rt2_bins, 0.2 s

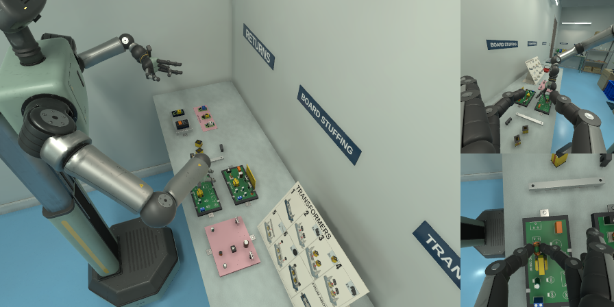R 455 -92 79, 1 42 -91, 100 0 1, 6, tips 0 -14 145, 23 85 143, 0 10 147, -23 82 144. L 429 294 409, 33 -94 -9, -94 -33 -1, 39, tips 0 29 145, 23 -99 132, 0 -28 146, -23 -99 132. Base. Camera 346 -901 1125, 22 64 -73, 94 -33 0

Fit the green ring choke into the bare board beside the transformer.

0 127 134 113 128 128 128 255 128 128 128 128 128 128 128 128 128 128 128 128 128 128 128 128 128 128 175 128 128 128 128 128 128 128 128 128 128 128 128 128 128 128
